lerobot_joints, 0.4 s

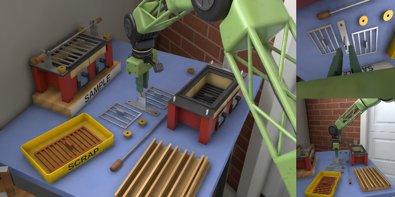R joints -5 50 79 0 52 -30, 999 76 80, -1 0 -100, -57 82 0, 18. Torso joints 560. Base. Camera 66 416 797, 74 -29 -60, -35 -93 1
{"j1.pos": -4.7, "j2.pos": 49.5, "j3.pos": 79.1, "j4.pos": -0.2, "j5.pos": 51.7, "j6.pos": -29.7, "grip.pos": 17, "t1.pos": 560.1, "forward.pos": 0.0, "left.pos": 0.0, "turn_left.pos": 0.0}

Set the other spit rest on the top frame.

{"j1.pos": -4.7, "j2.pos": 50.5, "j3.pos": 79.8, "j4.pos": -0.2, "j5.pos": 50.0, "j6.pos": -30.2, "grip.pos": 17, "t1.pos": 560.0, "forward.pos": 0.0, "left.pos": 0.0, "turn_left.pos": 0.0}
